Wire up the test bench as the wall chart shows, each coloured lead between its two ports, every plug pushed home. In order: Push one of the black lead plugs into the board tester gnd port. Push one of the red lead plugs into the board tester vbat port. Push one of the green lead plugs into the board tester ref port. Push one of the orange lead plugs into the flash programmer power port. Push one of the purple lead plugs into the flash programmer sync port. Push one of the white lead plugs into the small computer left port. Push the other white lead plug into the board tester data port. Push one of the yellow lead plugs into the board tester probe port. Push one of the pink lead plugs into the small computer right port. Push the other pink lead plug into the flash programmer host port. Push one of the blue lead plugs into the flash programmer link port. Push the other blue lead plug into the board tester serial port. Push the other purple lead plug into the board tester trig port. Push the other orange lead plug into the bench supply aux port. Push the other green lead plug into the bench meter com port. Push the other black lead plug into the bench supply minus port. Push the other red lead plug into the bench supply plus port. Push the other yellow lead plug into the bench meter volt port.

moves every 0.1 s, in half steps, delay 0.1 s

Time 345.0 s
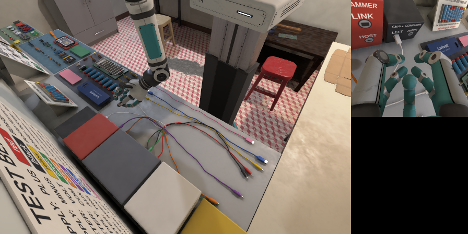C554 R432645382421561493519536591025t500471646i528491647m507510647r512483593l488496647e477505385

R512496513489528496500
R509498510492522497500
R508498507492520497500
R507498509492520499500
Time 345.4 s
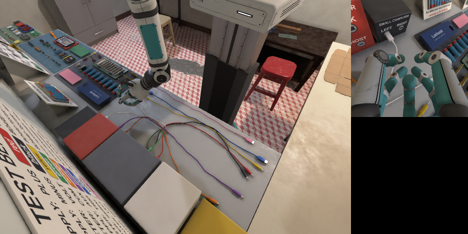C554 R435644384423564503538542582025t500471646i528491647m507510647r512483593l488496647e481503381

R511498512490526499500
R514498515488532498500
R514500515487536500500
R514504515487538500500
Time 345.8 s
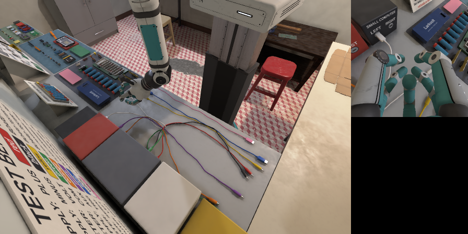C554 R437644387426566514555548569025t500471646i528491647m507510647r512483593l488496647e483501378

R514506515489538500500
R511508517491538501500
R511510517491538501500
R511508517491540501500
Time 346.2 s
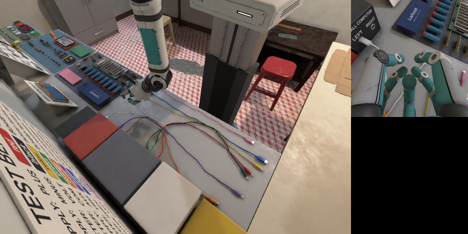C554 R440646391431567529571553547025t500471646i528491647m507510647r512483593l488496647e485502375

R511508517492540504500
R509510516492538504500
R509510516492536504500
R509508516494534504500
